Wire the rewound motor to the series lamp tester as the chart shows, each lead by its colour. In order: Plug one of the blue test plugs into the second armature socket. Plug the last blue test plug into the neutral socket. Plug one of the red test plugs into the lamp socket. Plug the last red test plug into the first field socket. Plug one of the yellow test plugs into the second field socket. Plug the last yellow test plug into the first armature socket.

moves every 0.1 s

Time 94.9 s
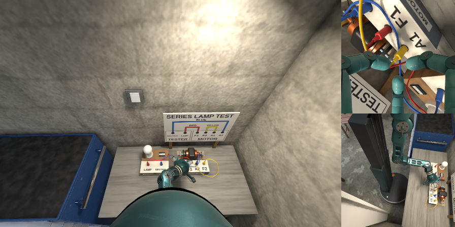C547 R519708335514583554406529481027t500478637i519511637m481511637e501647238

R501472482
R511470483499500501500
R521470484498501501500
R533471485498501501500
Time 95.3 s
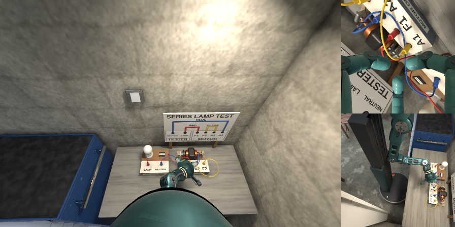C547 R525696328514584552406527480027t500478637i519511637m481511637e500645229

R540472485
R539475484
R532479484501500498500
R521486488502499498500
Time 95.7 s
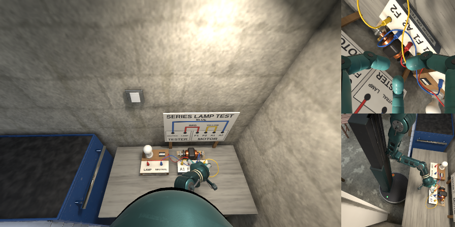C547 R539686321514584553406528480027t500478637i519511637m481511637e493644225

R512492493
R505497497501500499500
hold
hold
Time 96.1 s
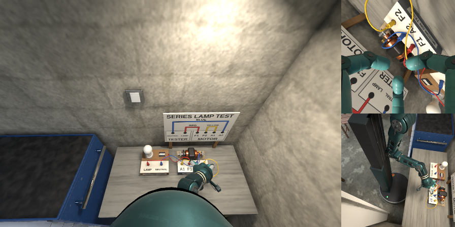C547 R541684320514583554406529480027t500478637i519511637m481511637e490644224

hold
hold
hold
hold
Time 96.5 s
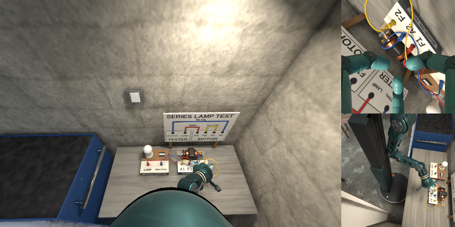C547 R541684320514583554406529480027t500478637i519511637m481511637e491644224

hold
hold
hold
